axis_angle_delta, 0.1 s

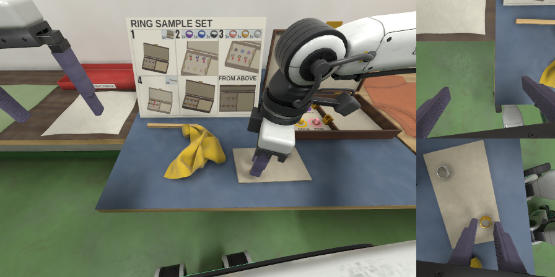R 331 -161 42, 0 0 -100, -89 45 0, 29. L 430 241 181, 0 0 -100, 0 -100 0, 128. Base. Head -9 49. Camera 147 -12 374, 65 -10 -75, -15 -99 0

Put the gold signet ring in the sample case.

right position: 0.0 0.0 -1.6; rotation: 0.04 0.13 0.99 0.6
left position: 0.0 0.0 0.0
base: 0.0 0.0 0.0
